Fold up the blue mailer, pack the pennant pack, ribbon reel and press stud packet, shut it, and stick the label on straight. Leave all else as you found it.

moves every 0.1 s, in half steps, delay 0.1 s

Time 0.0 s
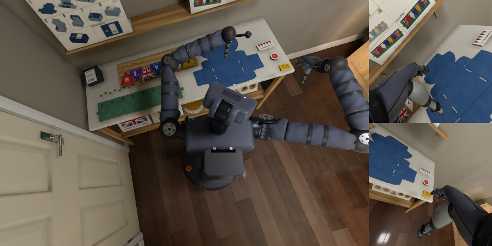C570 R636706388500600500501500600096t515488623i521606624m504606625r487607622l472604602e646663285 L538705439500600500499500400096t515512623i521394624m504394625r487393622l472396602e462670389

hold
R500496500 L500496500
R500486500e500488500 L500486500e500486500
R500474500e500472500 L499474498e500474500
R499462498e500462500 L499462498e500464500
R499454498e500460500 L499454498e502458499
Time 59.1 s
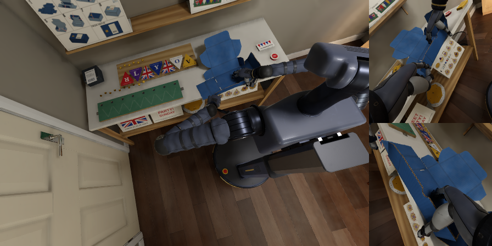C570 R570759412497600504422495562096t514488623i521606624m504608625r488607622l472604603e670695394 L524751365503600509470509405000t532422594i529390621m506460564r490463558l478462554e456683288

Rm500495503
Rt501501500m500494503
Rt501501500 L491502516497500499500
L472500544494502502500
Rt500501500 L456496564491508504500
Rt500501500m501493502 L457494565488520503500
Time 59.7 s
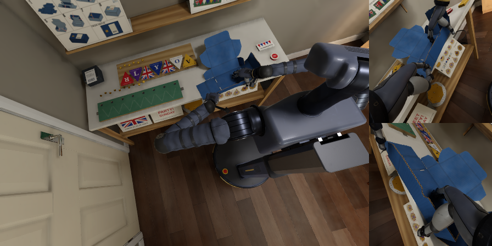C570 R570759412497600504422495562096t516490623i521606624m504608625r488607622l472604603e670695394 L520751370502600506469506405000t532422594i529390621m506460564r490463558l478462554e455683290

Rt500502500 L468492563488528503500
Rt500499500 L479492565491532504500
Rt499497500 L491494564492534503500i499499500
L501496562494534502500
Rt500498500 L510498561494534499500
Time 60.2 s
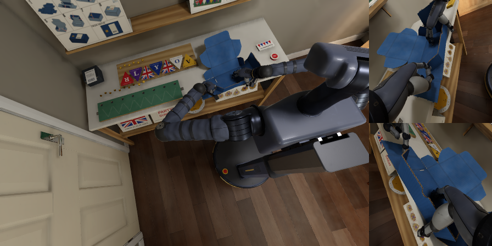C570 R570759413497600504422495562096t515489623i521606624m504607625r488607622l472604603e670695394 L514749387498600497444496417000t532422594i529391622m506460564r490463558l478462554e455684304

Rt500499500m500493503 L521500556491534494500i499498499
L533500548488532489500
L546502539485528486500
Rt500501500m500492502 L556506525483524485500
L563508503480522485500i500498499
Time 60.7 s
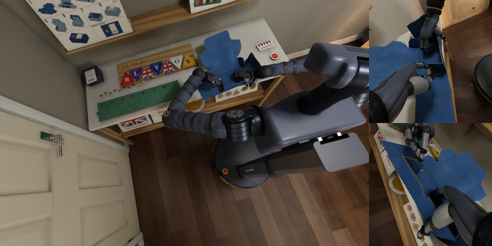C570 R570759413497600504422495562096t515487623i521606624m504607625r488607622l472604603e670695394 L523749399505599486422495438000t532422594i528391622m506460564r490463558l478462554e461691323

L555508489480516485500i501498499
R507522495 L529506492i501498499
L506504498496502498500
L498502501i501499500
L496500508505498504500
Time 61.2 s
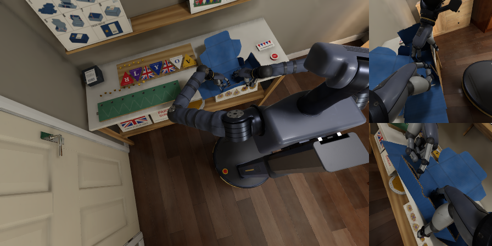C570 R570759412497600504422495562096t515488623i521606624m504607625r488607622l472604603e670695394 L532750397511596474416495447000t532422594i528389620m506460564r490463558l478462554e467696331

Rt500501500 L488498518515492511500
Rt500502500m500491502 L483494524521486517500i501501500
L480486524522480519500
Rt500502500m500491503 L479478519520476518500
Rt500502500 L478470510513472513500
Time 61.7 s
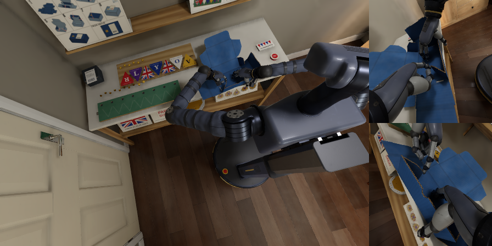C570 R570759413497600504422495562096t515490623i521606624m504607625r488607622l472604603e670695394 L528748402500599490424494436000t532422594i529390621m506460564r490463558l478462554e465693328

Rt500502501 L478464500507468507500i500501500
L479464490501466502500
Rt500501500 L479466483495464496500
Rm501490503 L479472483493464493500
L475480485494466492500
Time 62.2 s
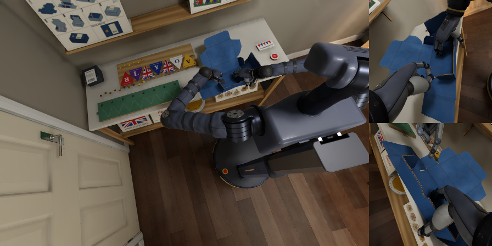C570 R570759412497600504422495562096t516492623i521606624m504607625r488607622l472604603e670695394 L523738400500600493448494415000t532422594i529391621m506460564r490463558l478462554e460689322

L470492489494466492500
L462500497495466489500
Rm500490502 L454504510495466489500
L446508520495466489500e492484484
L434508535494470487500
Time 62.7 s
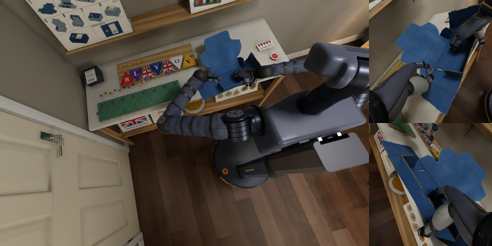C570 R570759413497600504422495562096t516492623i521606624m504607625r488607622l472604603e670695394 L513736398512599490477493403000t532422594i529391621m506460564r490463558l478462554e457686314

L432516549494476487500
Rm501490502 L445536564498484489500
Rm501489502 L462556572500488493500
L475570566499488496500
L491576547501488497500
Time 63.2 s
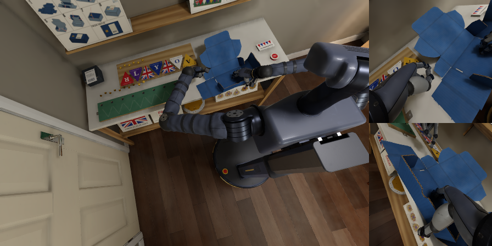C570 R570759413497600504422495562096t516492623i521606624m504607625r488607622l472604603e670695394 L499745414524597490495491401000t532422594i529391621m506460564r490463558l478462554e459688318

L521578517501486497500
L543554488502486499500
L545500462504492502500
L544456455505498507500
L557446466500502514500i500501501
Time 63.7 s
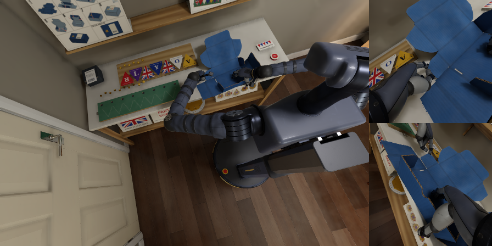C570 R570759413497600504422495562096t516492623i521606624m504607625r488607622l472604603e670695394 L506755412525597494505493400000t532422594i529390621m506460564r490463558l478462554e463696319

L570456489498504526500i500502501
Rm500489503 L581472515497504531500i500501501
L583496533498504528500i501499500
L576528545499504520500e559534579
L560544542i503498499
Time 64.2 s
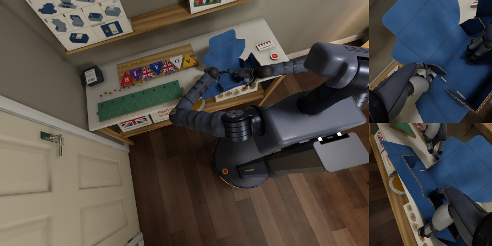C570 R570759413497600504422495562096t516492623i521606624m504607625r488607622l472604603e670695394 L524748413503600494505493400000t532422594i526392622m506460564r490463558l478462554e469699329

Rm501489503 L530528526498502504500i503497499
L508510509
hold
L503498486502500499500
L511484449501496494500
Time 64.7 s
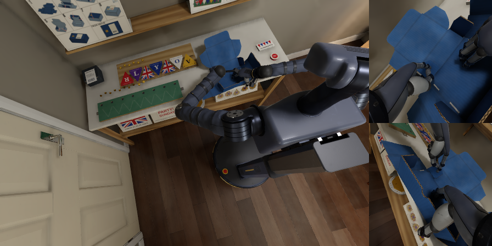C570 R570759413497600504422495562096t516492623i521606624m504607625r488607622l472604603e670695394 L530752417500600493504493400000t532422594i530389621m506460564r490463558l478462554e476703337

L511466420499494488500
Rm500489502 L493446425498490479500
L474434445498488472500i499501500
L466430465497486468500
L468442478497488471500
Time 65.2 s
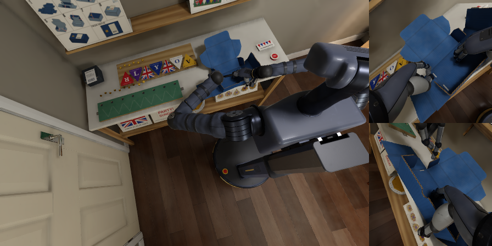C570 R570759413497600504422495562096t516492623i521606624m504607625r488607622l472604603e670695394 L529739400518598495511492401000t532422594i529390621m506460564r490463558l478462554e466699323

Rm501488503 L482470491498494482500
hold
hold
hold
hold
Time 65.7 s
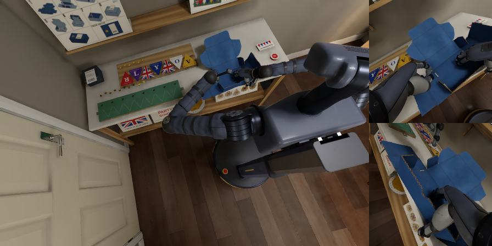C570 R570759413497600504422495562096t516492623i521606624m504607625r488607622l472604603e670695394 L526733398529596494515490402000t532422594i529390621m506460564r490463558l478462554e461694316

hold
hold
hold
hold
hold
Rm500488502
hold
hold
L499500503
hold
hold
hold
hold
hold
hold
hold
Rm501488503
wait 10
Rm500487503
hold
hold
hold
hold
hold
hold
hold
Rm500488502
hold
hold
Rm501488502
L499502503
Lt501504506i499498499m500500502
Lt500525523i497492495m500497519r500501508l501501503
Lt494568532i495487492m499473545r498489538l501502520
Lt486593514i494484489m498431546r495449555l497477547
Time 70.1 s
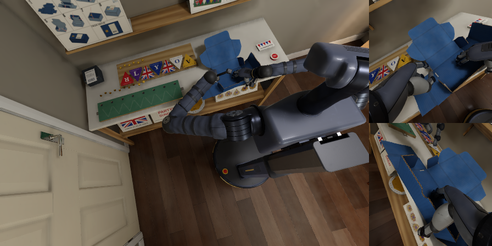C570 R570759413497600504422495562096t516492623i521606624m504606625r488607622l472604603e670695394 L526733398529596494515490402000t533437610i527385618m506460577r490464564l479464557e461694316

Lt484585489i495488490m499420522r495412536l492431540
Lt489551481m500443500r496423508l490412505
Lt497522486m500476494r502462492l494439482
Lt500507494m500488495r503486493l499476482
Lm500493497r502492495l501494493
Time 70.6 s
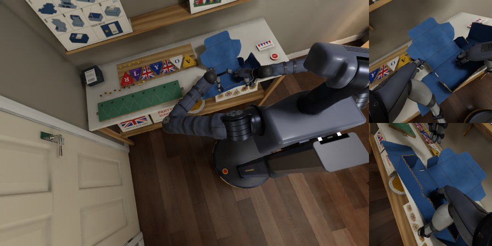C570 R570759413497600504422495562096t516492623i521606624m504606625r488607622l472604603e670695394 L526733398529596494515490402096t517535608i521371607m504375611r486376609l468379588e461694316

Lt502499502i500501502m500499501r501498500l502501501
L485504517492500496500t499483512i500510509m500511509r500510509l502509510
L465508538483498490500t498487509i500512510m500512510r500512510l502511511
Rm500487503 L457508551478496486500t497489506i500514510m500512509r500513509l501511509e501488530
L457508554477494484500t499495501i500509506m500507505r500507504l500505504
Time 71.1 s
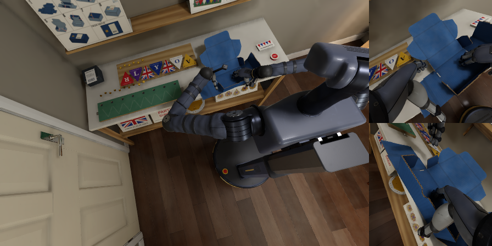C570 R570759413497600504422495562096t516492623i521606624m504607625r488607622l472604603e670695394 L521734402534593487515481403096t516524617i521380616m504381618r487381615l472387596e461693318

L460508554478492481500t500497501i500506503m500506503r500506503l500503502
L462510555476490480500t500497501i500504502m500504502r500503502
L466512553478486479500t500497502i500501500m500501500
L473514545481482476500t500495501i500508503m500505501
L480512535486478476500t500504498i500501501m500501501
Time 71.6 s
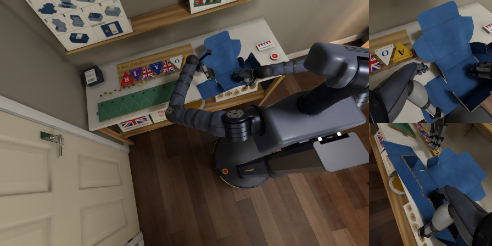C570 R570759413497600504422495562096t516492623i521606624m504606625r488607622l472604603e670695394 L512736416553580472518458411096t515517620i521389621m504388622r487388619l472391599e465693330

L491512526491474477500t500498501i500498499m500499500
L509512513498472479500t500484504i500503500m500502500
L528508502502470482500t500498501i500499500m500500501
L540504499505474487500t500495501i500503502m500503501
L546502500503482491500t500510497i500495498m500498500
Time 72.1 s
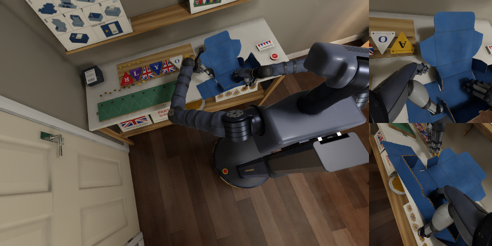C570 R570759413497600504422495562096t516492623i521606624m504606625r488607622l472604603e670695394 L515737420573566485530449419096t515511622i521391622m504390623r487389619l472391599e467697329

L541502506501490494500t500505499i500499500
L534500511t500505499m500498500
L528500510
L526500509
L522502500
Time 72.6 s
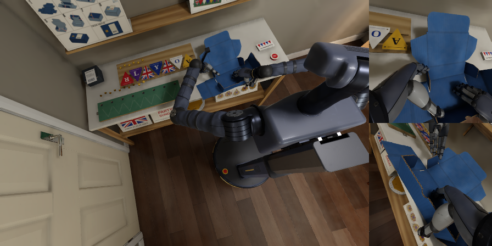C570 R570759413497600504422495562096t516492623i521606624m504606625r488607622l472604603e670695394 L525737422576564491533450420096t515516621i521390622m504389623r487389619l472391599e470700329

L518504488
L514504478
L514500474
L514500471e486494480
Rm501488502 L516500470
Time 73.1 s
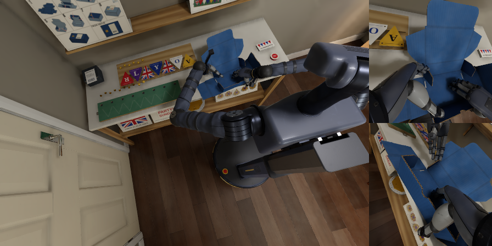C570 R570759413497600504422495562096t516492623i521606624m504606625r488607622l472604603e670695394 L530736417576564492533450420096t515516621i522389622m504389623r487389619l472391599e469701327

L516502470500500500500
L517504469504500502500
L518512473513498508500
Rm501488503 L517520479523496513500i499501500
L518524483528494517500
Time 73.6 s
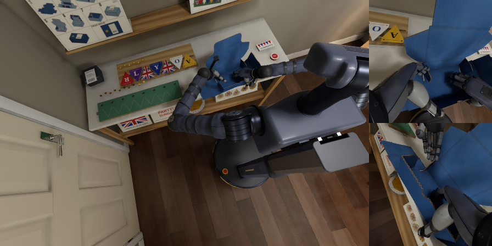C570 R570759413497600504422495562096t516492623i521606624m504606625r488607622l472604603e670695394 L534738409573568498537459417096t515516621i521389622m504389623r487389619l472392599e466701321

L519526485528494517500
L516526492523496513500i499501500
L512526499516498509500
L507520503
L502514503501500502500
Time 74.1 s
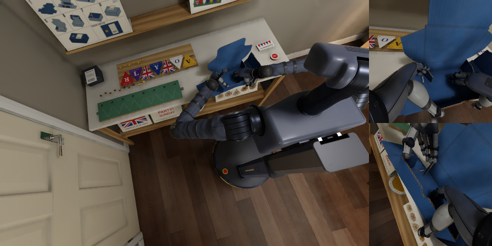C570 R570759413497600504422495562096t516492623i521606624m504607625r488607622l472604603e670695394 L538743407564575517544483412096t515516621i522389621m504389623r487389619l472392599e469707312

Li497502500m500500499
hold
Rm500487502 Li497501501m500499499
hold
L498514501502498503500i497501501
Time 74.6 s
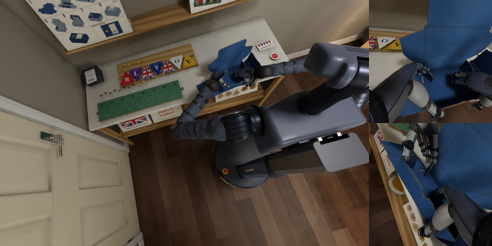C570 R570759413497600504422495562096t516492623i521606624m504607625r488607622l472604603e670695394 L538743407563575518544485411096t515516621i522390622m504390622r487389619l472392599e469707312

L499526498513498508500
L501530497522500511500i496501500
Rm501487503 L501530497523500513500i495500500m500498501
L500530500523498513500
L498530501523498513500i495501500
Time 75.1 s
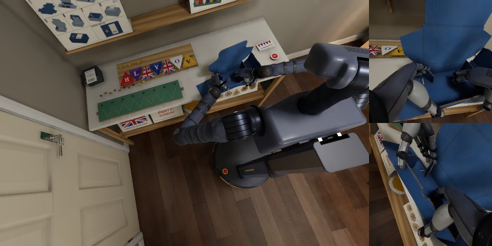C570 R570759413497600504422495562096t516492623i521606624m504607625r488607622l472604603e669695394 L538747406556576533544506410096t516517621i522389622m504389623r487389619l472392599e472712305

R507514495t500499501m501486503 L498526501517500510500m501498500e517518476
R508502494t500497500e495486511 Li495503500e507506493
R509488489t500497500e500480510
R512476482m500488501e507482507 L495512503t498499500i495505501
R510458479t500498500m500500499e512480507 Lm501498499
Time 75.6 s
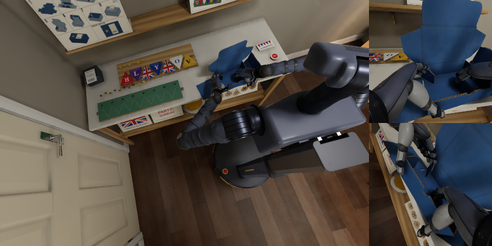C570 R571757411499600501422499563096t516489623i521606624m505595628r488607622l472604603e670693395 L538749406552575542543519412096t516517620i522388621m504389623r487389619l472392599e476716299

R510444479m499510498e514474507 Li494505502
R509434484499498498500m499512498e516466509 Li494505502
R509422492499496498500e513458513
R510410508500490500500m500504499e519446514 Li495507502m502498499
R514404524501484502500e527434511
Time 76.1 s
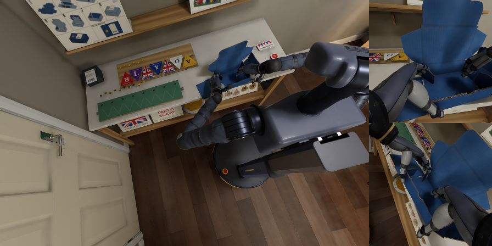C570 R574739406500600501421500561096t516488623i521606624m504605626r488607622l472604603e674685397 L538749406552575542543519412096t514516620i521388621m503389623r487389619l472392599e477716299

R525412536502476506500 Li495507502
R538428542504470509500 Li495507502
R554454543506466513500
R566482544506466515500 Lt500501500i495507502m502498500
R571500544504468517500
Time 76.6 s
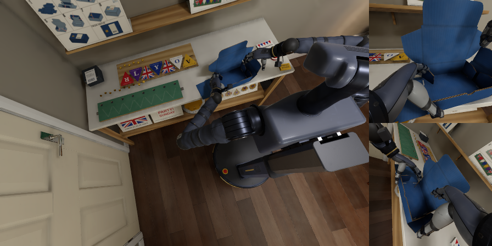C570 R584720416491600504408490538096t516487623i521606624m504606625r488607622l472604603e688669395 L538749406552574542543520412096t514516620i521389621m504390622r487389619l472392599e477716299

R568506543504470517500 Li495507502m502497500
R564508541505472518500 Li495508502
R560510542504472519500e530528463 Lt501498500
R556514539502470521500 Lt501498501m501497500
R545520534501470523500 Li495507503
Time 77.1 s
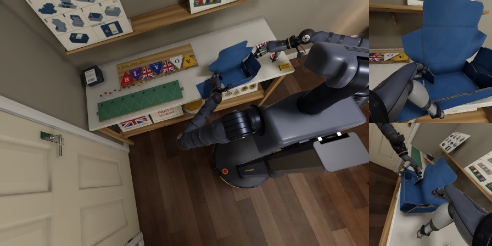C570 R602721428473596503404473511096t516487623i521606624m504606625r488607622l472604603e702670382 L538749406552575542543520412096t515517620i521389621m504390623r487389619l472392599e477716299

R536526531501472526500 Lt500499501
R526542531499472527500 Li495508503
R519558528498474528500
R514568527496474529500 Lt500498500
R509564523496478527500 Li495509502m501497499
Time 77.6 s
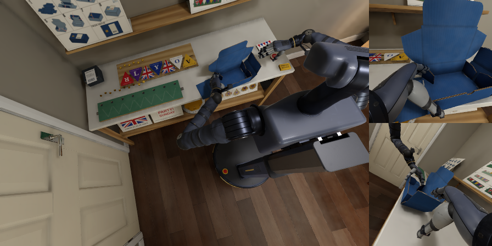C570 R609731435450586493415449488096t516487623i521606624m504606625r488607622l472604603e697683381 L538749406552574542543520412096t515517621i521389622m504390623r487389619l472392599e477716299

R502538513
R499512503499498503500 Lm501496499
hold
hold
hold
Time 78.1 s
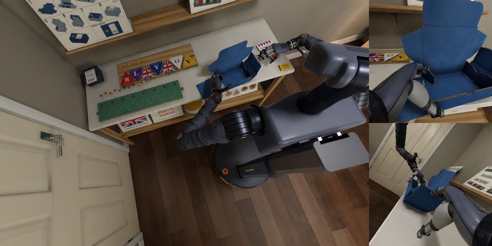C570 R610738437442581488421441483096t516487623i521606624m504606625r488607622l472604603e689691384 L538749406552574542543520412096t515516621i521390622m504390623r487389619l472392599e477716299

hold
Lt500501500m502495499
hold
R482506498499500503500e489518498
R458514495499500506500e476534497
R447518490499500506500
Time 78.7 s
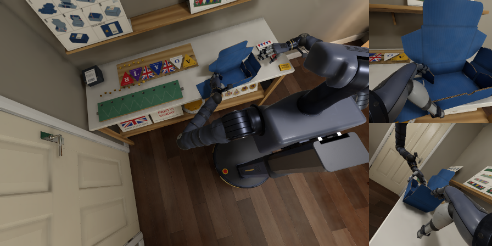C570 R608738437442580488422440483096t516487623i521606624m504606625r488607622l472604603e689693384 L538749406552575542543520412096t515517621i521390621m504390623r487389619l472392599e477716299

R452514489498500504500 Lm501495499
R455510487498500504500 Li494509503
R457508486 Lt499500500
R459508487499500503500
R459506487499500503500 Lm502494499
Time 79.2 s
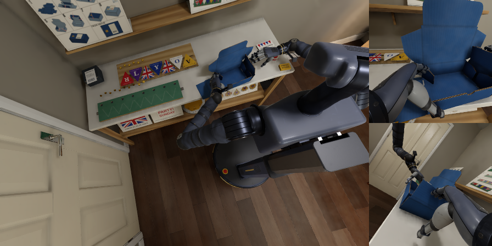C570 R595741433438578486424437484096t516487623i521606624m504606625r488607622l472604603e683699384 L538749406552574542543520412096t515517621i521389622m504389623r487389619l472392599e477716299

R470504491i501500500
R488502496
Lt500499500i495510502
hold
Ri499500500
